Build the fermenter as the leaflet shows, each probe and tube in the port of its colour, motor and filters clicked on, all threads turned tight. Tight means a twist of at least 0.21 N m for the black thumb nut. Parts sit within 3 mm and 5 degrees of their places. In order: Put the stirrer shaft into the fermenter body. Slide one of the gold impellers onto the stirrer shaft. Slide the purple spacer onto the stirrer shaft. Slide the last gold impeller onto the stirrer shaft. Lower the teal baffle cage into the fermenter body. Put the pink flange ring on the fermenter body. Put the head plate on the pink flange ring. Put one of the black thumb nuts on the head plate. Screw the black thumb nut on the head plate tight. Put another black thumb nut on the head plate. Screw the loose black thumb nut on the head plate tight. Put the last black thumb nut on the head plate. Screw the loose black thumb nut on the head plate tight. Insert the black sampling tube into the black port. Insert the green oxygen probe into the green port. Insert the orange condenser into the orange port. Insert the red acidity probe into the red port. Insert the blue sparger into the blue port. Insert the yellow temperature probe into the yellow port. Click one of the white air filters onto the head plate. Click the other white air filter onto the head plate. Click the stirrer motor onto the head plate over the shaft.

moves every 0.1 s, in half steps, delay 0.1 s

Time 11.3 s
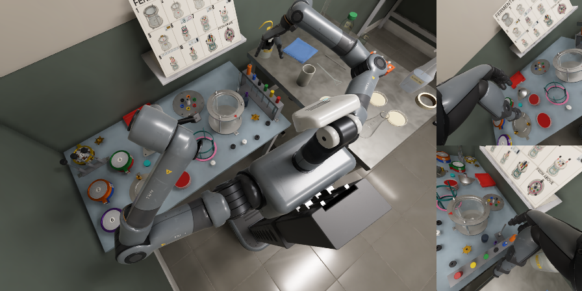C567 R560675445508596473409519538070t517488622i529605624m506544575r487540567e644648394 L461627321500600501551501414059t517491624i527416625m506415625r484414621e443647247

R500456500e500456500 L500456500e498458501
R500454500e500454500 L500454500e500456500
R500464500e500464500 L500466500e500466500
R500468500e500470500 L500470500e500470500
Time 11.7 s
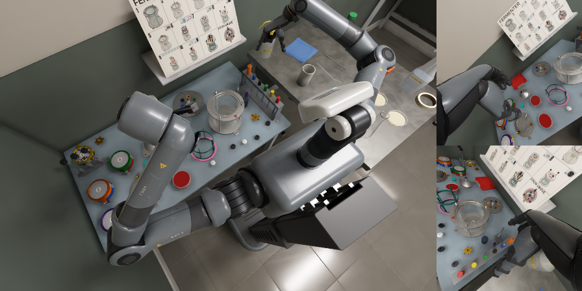C567 R560665445508596473409519538070t517488622i529605624m506544575r487540567e644639394 L461617321500600501551501414059t517491624i527416625m506415625r484414621e443638247

R500468500e500468500 L500468500e500468500
R500468500e502468499 L500466500e500466500
R500466500e502464499 L500464500e500464500
R500468500e502462499 L502470499e500470500
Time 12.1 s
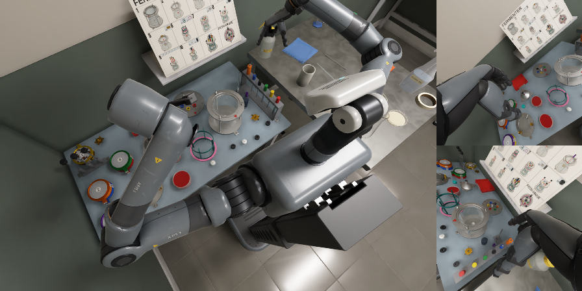C567 R560658445508596473409518538070t517488622i529605624m506544575r487540567e644632394 L461610321500600501551501414059t517491624i527416625m506415625r484414621e443631247

R500478500e503470498 L502480499e498480501
hold
hold
hold
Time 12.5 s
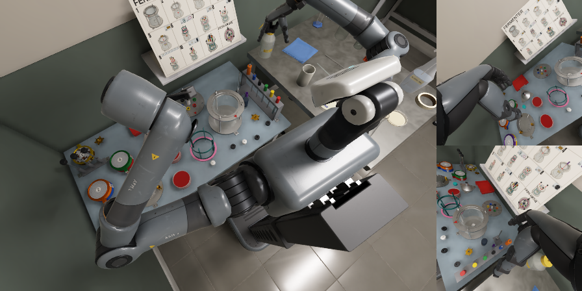C567 R560655445508596473409518538070t517488622i529605624m506544575r487540567e644626394 L461607321500600501551501414059t517491624i527416625m506415625r484414621e443626247

hold
hold
hold
hold
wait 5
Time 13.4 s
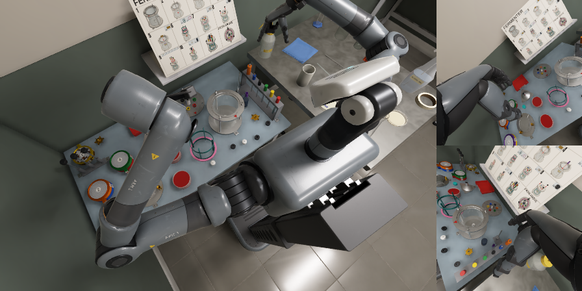C567 R560655445508596473409518538070t517488622i529605624m506544575r487540567e644626394 L461607321500600501551501414059t517491624i527416625m506415625r484414621e443626247

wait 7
R489504504501502502500t500507502i500499501
R476512510504506502500t500513501i499493501
R467520511505508501500t500516499i499489501
R459530506508508502500t500513496i499486499
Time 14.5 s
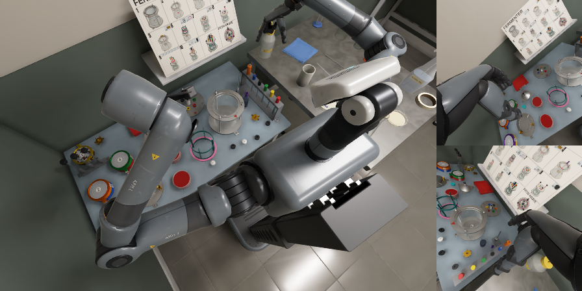C567 R558655446507596473410518539067t517490623i529604624m506544575r487540567e643627395 L461606321500600501551501414059t517491624i527416625m506415625r484414621e443626247

R463540492508510502500t500511489i499488495
R471548478508510502500t500513486i499488489
R478554471511510503500t500511488i499488485
R484558470511512503500t500511493i499489489
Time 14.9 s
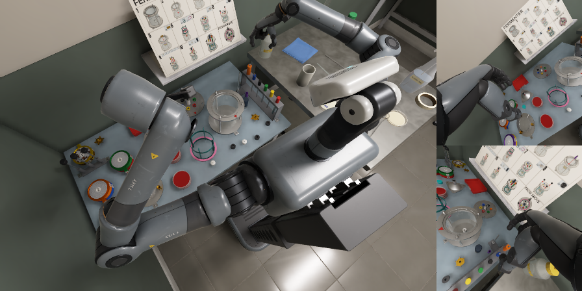C567 R550664445504598479413514547037t517511614i527585620m506544575r487540567e642630395 L461607321500600501551501414059t517491624i527416625m506415625r484414621e443626247

R485560474511512503500t500508498i499490494
R483560482511510503500t500504499i500500501m500500499
R479562492510510501500t501513497i499491496m500500497r500500498 L498500501
R476560503510510501500t500501500i499496500m500500499r500500501
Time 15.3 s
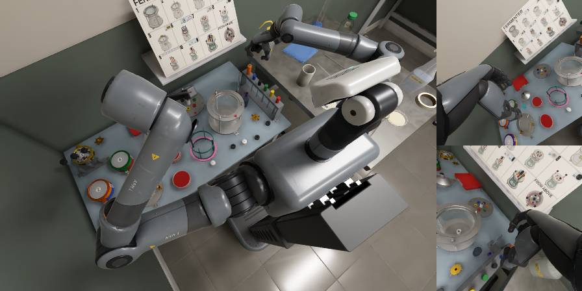C567 R546677440501599487417508555020t517522608i526573609m506544575r487540567e646634393 L461606321500600501551501414059t517491624i527416625m506415625r484414621e443626247

R474560511508510502500m500500501r500500501
R474556518508510502500t500499500i499495499m500500501r500500501
R470554525510510501500t502512496i499486494m500500497r500500497
R471552529509508499500t501500500i500499500m500499500r500500499e467536511
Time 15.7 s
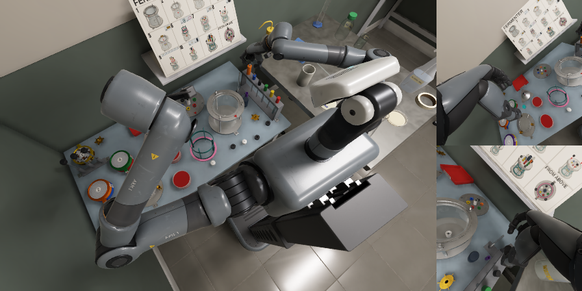C567 R540691442500600494421504562015t517524607i526568609m506544575r487540567e642642394 L461606321500600501551501414059t517491624i527416625m506415625r484414621e443626247

R470550532507508500500t500496501i501505502m500500501r500500501e465530512
R471546534507506500500r500500502
R474540530t499496501
R477536528
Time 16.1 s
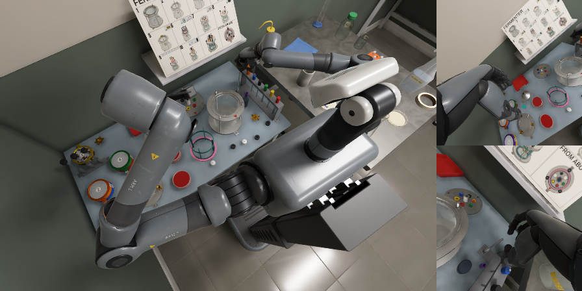C567 R534702449500600499425500566014t518525607i526567609m506544575r487540567e634650396 L461607321500600501551501414059t517491624i527416625m506415625r484414621e443626247

R483526522
R488518514
R494510506
hold
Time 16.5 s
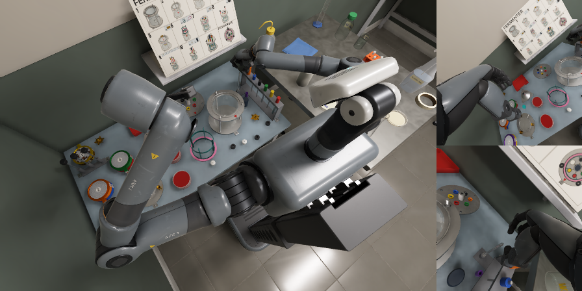C567 R529708454500600500425500566016t517524608i526569609m506544575r487540567e628653397 L461606321500600501551501414059t517491624i527416625m506415625r484414621e443626247

hold
hold
R501500502
hold
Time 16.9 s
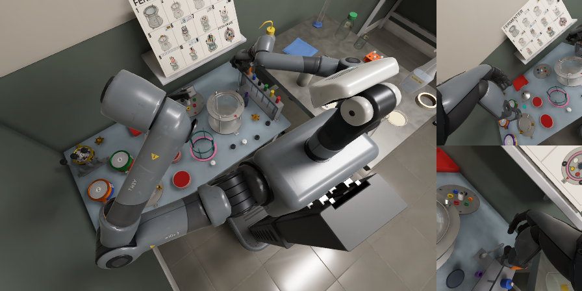C567 R529708454500600500425500566016t517524608i526569609m506544575r487540567e628654397 L461606321500600501551501414059t517491624i527416625m506415625r484414621e443626247

hold
hold
R503518493
R506536490
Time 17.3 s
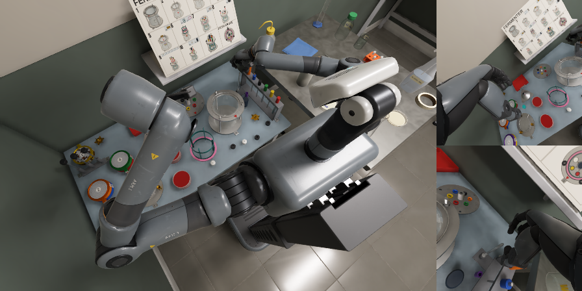C567 R529709455499600500425500566016t517524607i526569609m506544575r487540567e628654397 L461606321500600501551501414059t517491624i527416625m506415625r484414621e443626247

R505546492
R502542499
R500526500
R500508500
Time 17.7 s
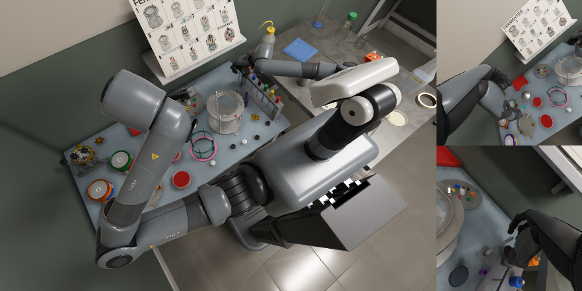C567 R530718453499600500425500566016t517524607i526569609m506544575r487540567e628658396 L461606321500600501551501414059t517491624i527416625m506415625r484414621e443626247

hold
Rt500503500i500498500
Rt500505500i500495500
hold
Ri500495500
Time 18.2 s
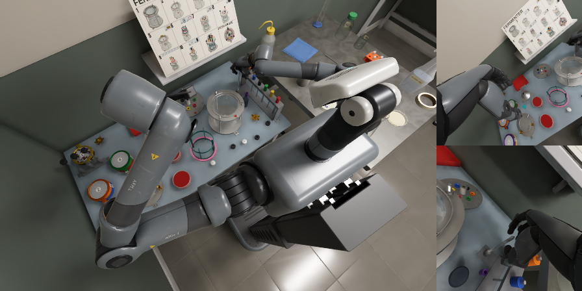C567 R530718453500600500425500566015t517525608i526568609m506544575r487540567e628658396 L461606321500600501551501414059t517491624i527416625m506415625r484414621e443626247

Rt500502500i500495500
Ri500495500
Rt500502500i500495500
Rt500503500i500495500
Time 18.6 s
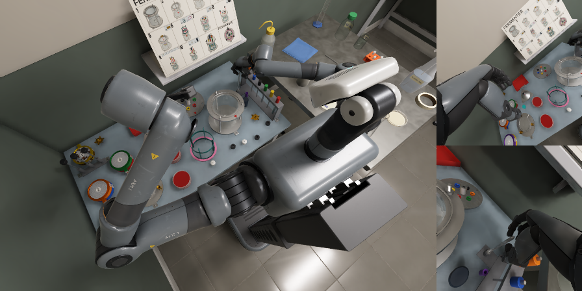C567 R530718453500600500425500566006t517529608i525561609m506544575r487540567e628658396 L461606321500600501551501414059t517491624i527416625m506415625r484414621e443626247

Rt500503500i500495500
Rt500503500i500495500
Rt500504500i500495500
Rt500504500i500495500
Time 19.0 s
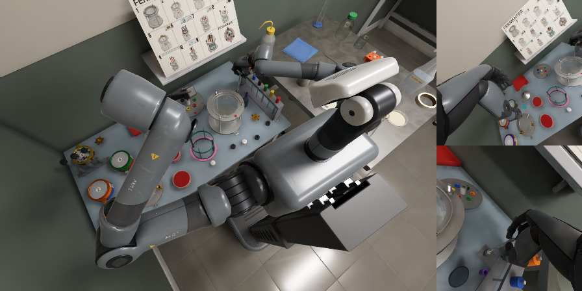C567 R530718453500600500425500566001t517532608i525555609m506544575r487540567e628658396 L461606321500600501551501414059t517491624i527416625m506415625r484414621e443626247

Rt500504500i500497500
Rt500504500
Rt500505500
Rt500505500
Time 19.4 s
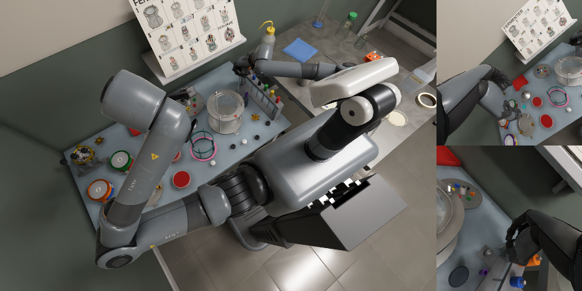C567 R530718453500600500425500566000t517536608i524551609m506544575r487540567e628658396 L461606321500600501551501414059t517491624i527416625m506415625r484414621e443626247

Rt500502500
Rt501502498i500496498m500500499r500500499
Rt501506496i499493496m500500497r500500497
Rt501508495i499492495
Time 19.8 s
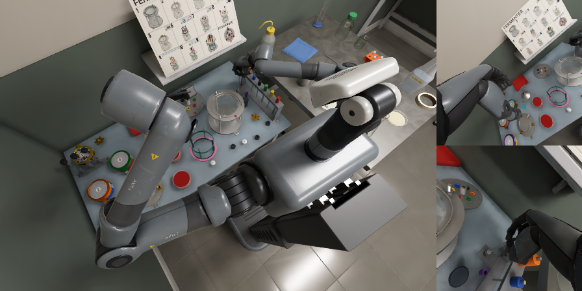C567 R530718453500600500425500566000t517539608i524551609m506544575r487540567e628658396 L461606321500600501551501414059t517491624i527416625m506415625r484414621e443626247

Rt501502497i500499497r500500499
Rt500492500i501511500m500500501r500500501
Rt501484502i502519501m500500503r500500502
Rt500484503i502518502r500500502
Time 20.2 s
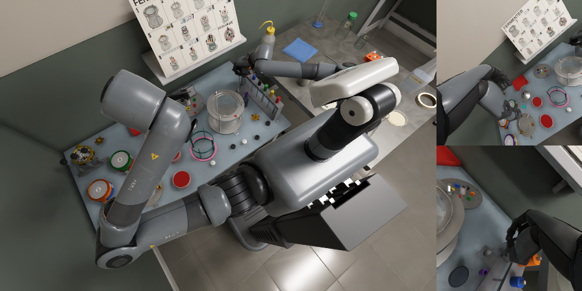C567 R530718453500600500425500566000t517540606i524550608m506544572r487540564e628658395 L461606321500600501551501414059t517491624i527416625m506415625r484414621e443626247

Ri501511501
Rt500496499
Rt500499499
hold
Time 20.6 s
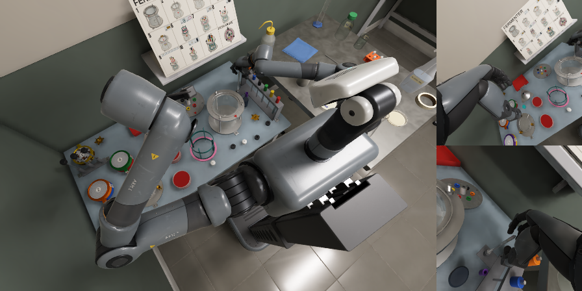C567 R530718453500600500425500566016t517523609i526569609m506544575r487540567e628658396 L461606321500600501551501414059t517491624i527416625m506415625r484414621e443626247

hold
R500484500
R500466500
R500460500
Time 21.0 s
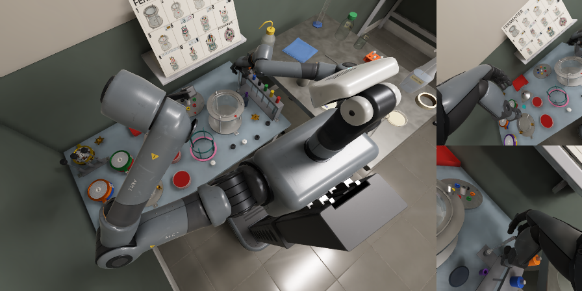C567 R530718453500600500425500566016t517523608i526569609m506544575r487540567e628658396 L461606321500600501551501414059t517491624i527416625m506415625r484414621e443626247

R500466500
R500482500
R500494500
hold
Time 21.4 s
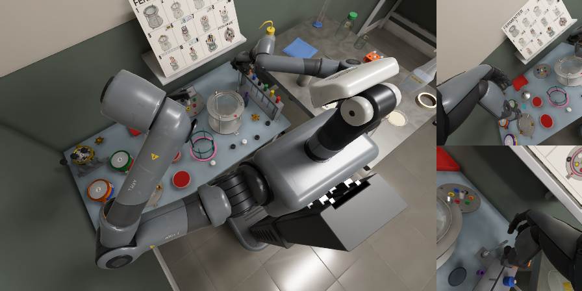C567 R530710453499600500425500566017t517523608i526569609m506544575r487540567e629655396 L461606321500600501551501414059t517491624i527416625m506415625r484414621e443626247

hold
hold
R501516502
R500532504
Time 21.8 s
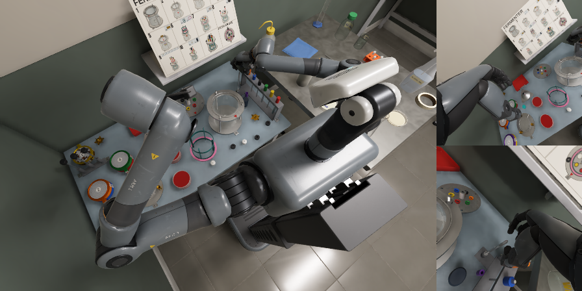C567 R530710453499600500425500566017t517523608i526569609m506544575r487540567e629655397 L461606321500600501551501414059t517491624i527416625m506415625r484414621e443626247

R499540505
R499536503
R500520500
hold
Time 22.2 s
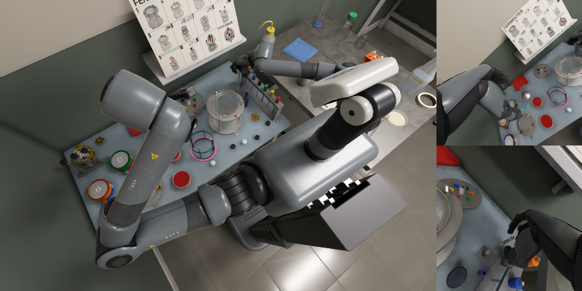C567 R530718454500600500425500566017t517523608i526569609m506544575r487540567e627658396 L461607321500600501551501414059t517491624i527416625m506415625r484414621e443626247

hold
Rt500503500i500497500
Rt500505500i499495500
hold
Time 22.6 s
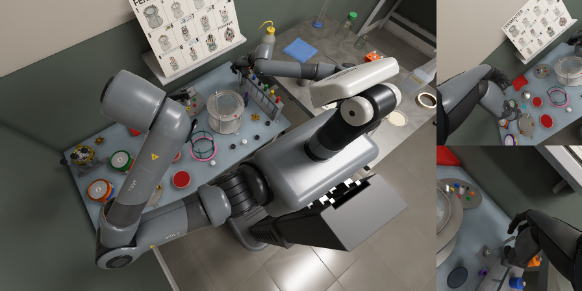C567 R530718454499600500425500566015t517524608i526568609m506544575r487540567e627658396 L461606321500600501551501414059t517491624i527416625m506415625r484414621e443626247

Ri499495500
Rt500502500i499495500
Ri500495500
Rt500502500i500495500
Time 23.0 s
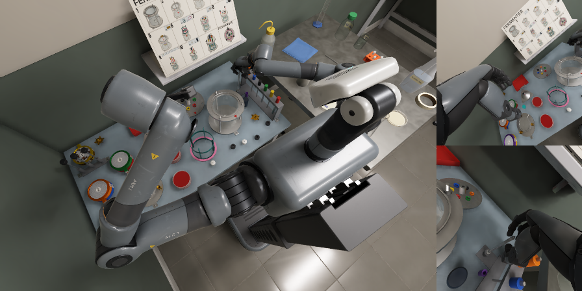C567 R530718454500600500425500566008t517528608i525562609m506544575r487540567e627658396 L461606321500600501551501414059t517491624i527416625m506415625r484414621e443626247

Rt500503500i500495500
Rt500503500i500495500
Rt500504500i500495500
Rt500504500i500495500
